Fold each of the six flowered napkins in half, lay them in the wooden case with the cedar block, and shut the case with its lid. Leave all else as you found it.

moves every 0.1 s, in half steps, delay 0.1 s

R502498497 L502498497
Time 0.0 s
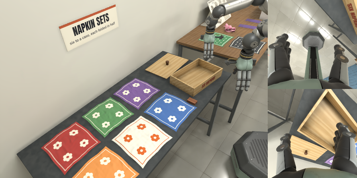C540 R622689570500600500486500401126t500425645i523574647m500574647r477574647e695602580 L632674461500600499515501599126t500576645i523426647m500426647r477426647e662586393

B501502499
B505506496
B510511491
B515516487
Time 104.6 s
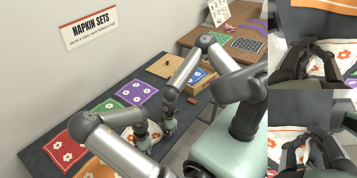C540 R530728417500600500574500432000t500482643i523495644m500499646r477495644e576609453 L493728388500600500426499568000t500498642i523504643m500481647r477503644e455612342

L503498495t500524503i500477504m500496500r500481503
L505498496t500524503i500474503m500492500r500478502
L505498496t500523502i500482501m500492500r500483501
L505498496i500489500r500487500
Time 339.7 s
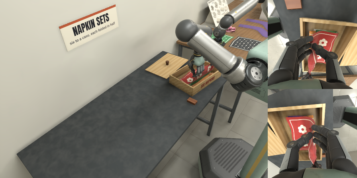C540 R628699547499600500562501421000t500493644i523507646m500509646r477507645e693594567 L589699517500600500438499579000t500507644i523493646m500490646r477494646e554594458

R487518518 L487518518e501506516
R485520521503500502500 L486522520503500502500
R484522523505500503500 L484522523505500503500
R484522523505500503500 L484522523505500503500
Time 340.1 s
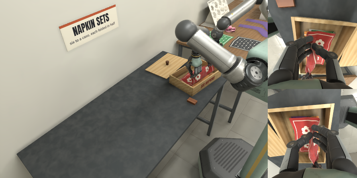C540 R625703552498600503562503421000t500493644i523507646m500509646r477507645e691596568 L586704521498600503438497579000t500507644i523493646m500490646r477494646e554595461

R483520525 L484520523503500502500
R483520525503500502500e484512501 L483520525503500502500
R482518526e483510500 L482518526503500502500
R482516526503500502500e484514501 L483518525503500502500
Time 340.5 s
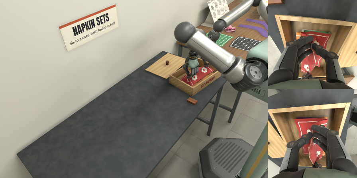C540 R621708558497600505562506422000t500493644i523507646m500509646r477507645e688599569 L582708527497600505438494579000t500507644i523493646m500490646r477494646e554599465

R482518526e485516504 L483518525503500502500
R482520526503500502500 L483520525
R482518526502500501500 L482518526
R480520525 L480520525
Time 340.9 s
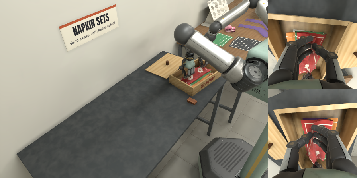C540 R617712563495600507562508422000t500493644i523507646m500509646r477507645e684602570 L579712532496600506439492579000t500507644i523493646m500490646r477494646e554602469

R479522527497500500500 L480522525498500499500
R481522523497500498500 L482522522497500498500
R489526512493500495500 L491526513493500495500
R496528502490500493500 L499528502490500493500e495542521
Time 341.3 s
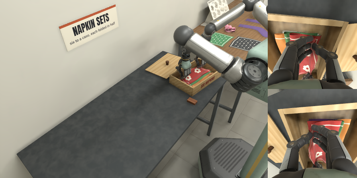C540 R613717569496600505562506422000t500493644i523507646m500509646r477507645e680606570 L574717538497600505438494579000t500507644i523493646m500490646r477494646e555606473

R502528497489500492500e483538507 L505528493491500491500
R505522493490500493500e486540510 L506524492491500491500
R507516493492500494500 L506516492492500494500
R506510495496500495500 L506510492495500497500
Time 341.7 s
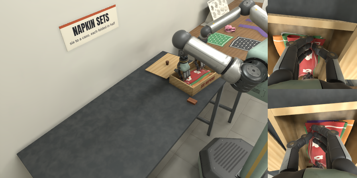C540 R613724569503600496562495422000t500492644i523507646m500509646r477507645e677613572 L575724537503600497439505579000t500507644i523493646m500490646r477494646e554613476

R503506495
R502500497498500499500 L502500497498500499500
L501498498
hold
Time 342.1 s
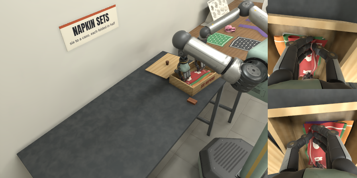C540 R613725568505600494562493422000t500492644i523507646m500509646r477506645e676615572 L575725536505600495439507579000t500507644i523493646m500490646r477494646e554614477

R501500498
L501500498
R501502498 L501502498
R501502498498500499500 L501502498498500499500
hold
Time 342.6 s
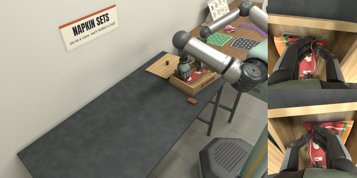C540 R613725568504600494562493422000t500492644i523507646m500509646r477506645e676615572 L575725536505600495439507579000t500507644i523493646m500490646r477494646e554615477

hold
Rt500496501i500506501m500505501r500507501
Ri500508500m500509500r500508500
Ri500508500m500509500r500508500
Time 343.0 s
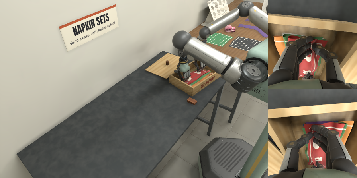C540 R613725568505600494562492422000t500492644i523507646m500510646r477507646e675615572 L575725536505600494439508579000t500507644i523493646m500490646r477494646e554615478

Ri500509500m500510500r500509500
Ri500510501m500511501r500511501
Ri500511501m500512501r500511501
Ri500511501m500510501r500512501
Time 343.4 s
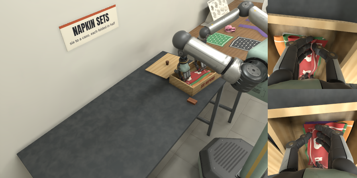C540 R613725568505600494562492422014t500489644i523518646m500521646r477518646e675615572 L575725536505600494439508579000t500507644i523493646m500490646r477494646e555615478

Ri500510500r500509500
Rr500506500
hold
hold
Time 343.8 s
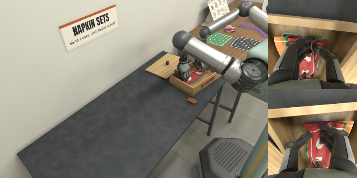C540 R613725568505600494562492422024t500489645i523529646m500530647r477529646e675615572 L575725536505600494439508579000t500507644i523493646m500490646r477494646e554615478

hold
Lt500505501i500492500m500491500r500492500
hold
Li500491500m500490501r500491500
Li500490501m500490501r500490501
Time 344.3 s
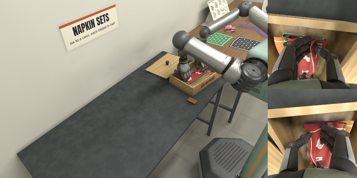C540 R613725568505600494562492422024t500489645i523530646m500531647r477530646e675615572 L575725536505600494439508579007t500509644i523487646m500484645r477488645e554615478

Li500489501r500489501
Lm500495501
R501498498
hold
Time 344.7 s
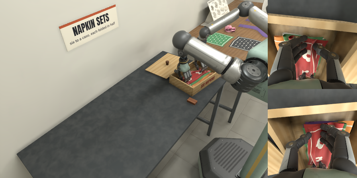C540 R613725568505600494562492422024t500489645i523530646m500531647r477530646e675615572 L575725536505600494439508579015t500510644i523476647m500477646r477477646e554615478

hold
L500492500
L497482500
L499474502
L502470504
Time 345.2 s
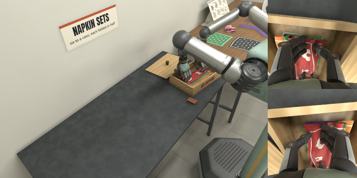C540 R613725568505600494562492422024t500489645i523530646m500531647r477530646e675615572 L575724537505600494439508579017t500511644i523475647m500476647r477476647e555614477

R503500500 L511468508
L520472514
L526482516
R501500498 L527490517
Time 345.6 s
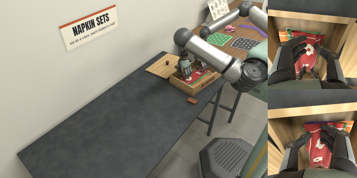C540 R613725568505600494562492422024t500489645i523530646m500531647r477530646e675615572 L577718539505600494439508578017t500511645i523475647m500476647r477476647e556611478

L529496518
L528496519
L523498516
L519498511
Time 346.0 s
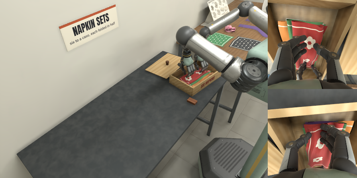C540 R613726568505600494562492422024t500489645i523530646m500531647r477530646e675616572 L582716543505600494439508578017t500511645i523475647m500476647r477476647e560611482

hold
L504498501
hold
hold
Ri500511500m500510499r500511500
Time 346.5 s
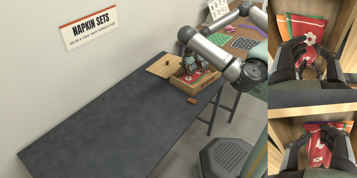C540 R613726568505600494562492422024t500489645i523530646m500531647r477530646e675616572 L585716545505600494439508578017t500511645i523475647m500476647r477476647e562611484

Ri500515500m500514500r500515500
Ri500515500m500514500r500515500
Rm500509500
hold
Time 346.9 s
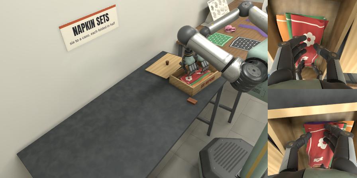C540 R613726568505600494562492422036t500489645i523543646m500543647r477543647e675616572 L585716545505600494439508578017t500511645i523475647m500476647r477476647e562611484

hold
hold
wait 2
R501486498 L499488494502502501500t500511500i500504500m500503500r500503500
R501472498 L497474491502504501500t500515500i500501500m500499500r500499500
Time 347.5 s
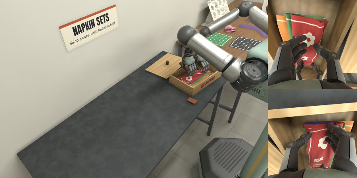C540 R613725568505600494562492422040t500489645i523546646m500547647r477547646e675616572 L585716545505600494439508579018t500512645i523475647m500476647r477476647e562611484

R502458497 L496460485503506502500t500516500i500496500m500496500r500496500
R502448497m500501500 L495452479503508502500t500515500i500491500m500491500r500492500
R501444496 L494452474505510503500t500514500i500489500m500489500r500490500e495464469
R501446496 L493460468505516503500t500511500i500491500m500491500r500491500
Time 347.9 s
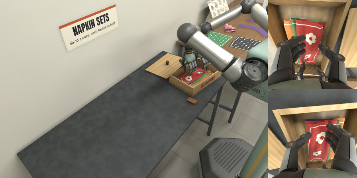C540 R613716568505600494562492422041t500489645i523547646m500547647r477547646e677611571 L583708542503600496443505582040t500529645i523471647m500471647r477471647e560606479

R499452502502500501500 L491470457503524502500
R498458506 L492478448502532501500
R499464509502500501500 L492484441500534500500
R498468513503500502500 L492486438500534500500
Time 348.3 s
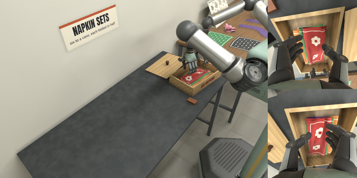C540 R613706569504600494562493422041t500489645i523547646m500547647r477547646e680605570 L582702532501600498460502592055t500537645i523465647m500465647r477464647e557599470

R497472518 L491488435502536501500
R497474518 L491492433502536501500
R496476517502500501500 L491494433502536501500e481486443
R495480518503500502500 L491494435502534501500e485488445
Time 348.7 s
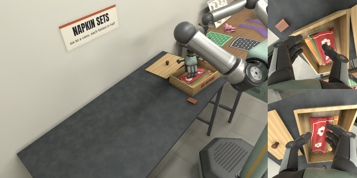C540 R612700573503600496562495422041t500489645i523547646m500547647r477547646e681602568 L579700518500600499486501599055t500538645i523464647m500464647r477464647e552596458

R496484517 L495496441500534500500e485492451
R497484518502500501500 L496500443500536500500
R499484516502500501500 L497502449500534500500
R497486515 L500506451500534500500e481514465
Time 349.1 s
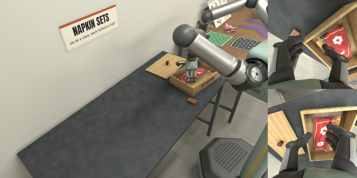C540 R611697577502600497562497422041t500489645i523547646m500547647r477547646e680601567 L578700505500600500512500599055t500538645i523464647m500464647r477464647e549594445

R497488515502500501500 L502510452500534500500e476526468
R497488518 L504516452500536500500e477528470
R497488518503500502500 L506518453500534500500e479530473
R499490516 L508520454499534502500e477536477
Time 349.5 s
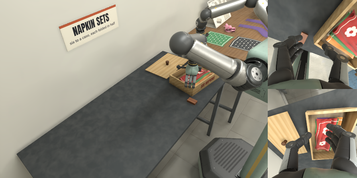C540 R610694581501600498562498421041t500489645i523547646m500547647r477547646e680600567 L578702495501600501538499592055t500538645i523464647m500464647r477464647e544598437

R499492516 L510522458499534502500
R499494516 L509524462500530500500
R500494514502500501500 L507522469500526500500
R499496512 L507518476500522500500
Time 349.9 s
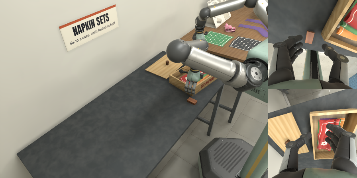C540 R609693585501600499562499421041t500489645i523547646m500547647r477547646e679600566 L579707487501600500559499581055t500538645i523464647m500464647r477464647e540604432

R501498508 L508514481500516500500
R501500506 L506508487500510500500
L506504492500506500500
L502500497
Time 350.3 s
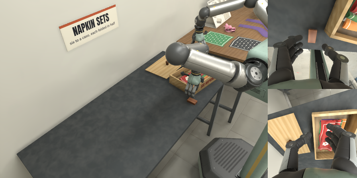C540 R608693587500600500562500421041t500489645i523547646m500547647r477547646e679600566 L580710483501600500567499574055t500538645i523464647m500464647r477464647e539606430

hold
hold
L501512498
L500528500
L498542499499502502500
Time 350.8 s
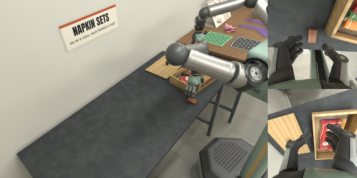C540 R608693587500600500562500421041t500489645i523547646m500547647r477547646e679600566 L580711483501600500568499574055t500538645i523464647m500464647r477464647e539607430

L500548497e484546523
L501550498502502501500
L501548498
L503542500e491540516
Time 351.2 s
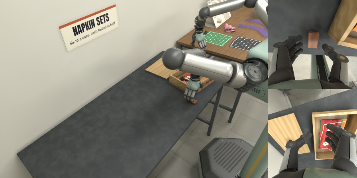C540 R608693587500600500562500421041t500489645i523547646m500547647r477547646e679600566 L580722483500600500569500573055t500538645i523464647m500464647r477464647e536615434

L503532500500500500500e490544508
L501518498e495530504
Le497510498
hold
